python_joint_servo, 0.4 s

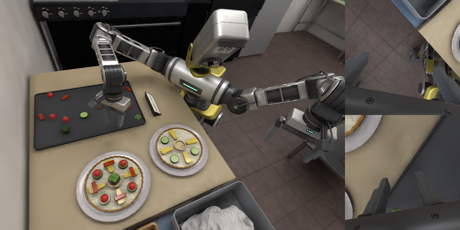R joints 127 36 -109 96 -65 87 44, 453 -147 79, 11 2 -99, 22 -98 0, 45. L joints 11 132 14 89 134 -112 9, 292 413 235, 0 0 -100, 0 -100 0, 110. Torso joints 247. Base. Camera 772 232 675, -61 -27 -74, -54 83 14
right.servo_j([2.220, 0.622, -1.895, 1.681, -1.130, 1.518, 0.761])
right.gripper.move(0.045)
left.servo_j([0.194, 2.305, 0.239, 1.555, 2.347, -1.948, 0.160])
left.gripper.move(0.110)
torso.move(0.247)
base.move(0.000, 0.000, 0.000)

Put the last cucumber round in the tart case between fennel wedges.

right.servo_j([2.217, 0.814, -1.971, 1.617, -1.173, 1.598, 0.516])
left.servo_j([0.194, 2.304, 0.239, 1.558, 2.346, -1.946, 0.161])
torso.move(0.248)
